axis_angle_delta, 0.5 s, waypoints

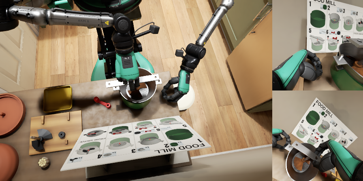R 459 4 170, 1 0 -100, 100 -7 0, 19, tips 15 29 124, 24 63 125, 6 63 125, -10 42 56, -22 42 51. L 498 143 32, 3 -70 -72, -100 -4 -1, 15, tips 16 -32 124, 23 -61 125, 5 -64 124, -10 -43 56, -22 -42 51. Base. Camera 736 -51 800, -35 9 -93, 24 97 0

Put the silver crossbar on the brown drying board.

right position: 1.0 -12.5 0.0; rotation: -0.40 -0.69 -0.60 0.9; gripper: 0.4; thumb: 0.2 1.6 -0.6; index: -0.1 -0.8 -0.3; middle: -0.1 -0.8 -0.3; ring: 0.0 0.1 0.0; little: 0.0 0.0 0.0
left position: 0.0 -0.1 0.0; gripper: 0.0; thumb: 0.0 -1.7 -0.6; index: 0.0 0.3 -0.1; middle: 0.0 1.2 -0.5; ring: 0.0 0.0 0.0; little: 0.0 0.0 0.0
base: 0.0 0.0 0.0
